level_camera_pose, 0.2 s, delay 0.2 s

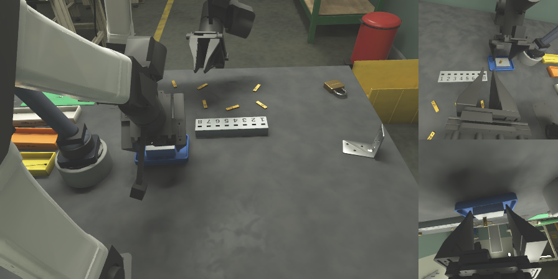R -124 434 443, -3 81 58, -100 0 -4, 69. L -36 320 566, -15 47 -87, -98 2 18, 18. Camera 458, -4 68 73, 100 5 0
R469609361497581558400500496069 L491580392485547413402502518018

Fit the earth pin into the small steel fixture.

R469607360497582558400500496069
